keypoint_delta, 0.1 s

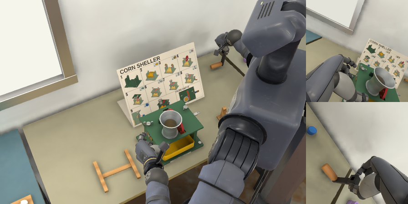R 379 1148 1339, 36 91 23, -55 0 84, 10, tips 20 29 124, 15 63 125, 7 45 62, -10 43 56, -22 42 51. L 18 1030 699, 44 50 75, 86 1 -51, 54, tips 14 0 125, 15 -94 126, 6 -44 74, -10 -41 66, -21 -39 60. Base. Camera 2071, 1 76 65, 100 -1 0

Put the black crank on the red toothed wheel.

R499479500494500509506500492t501526491i505474489m500499501r500500500l500500500 L500500500504500497496500502t500500500i500500500m500500500r500500500l500500500 B500500500
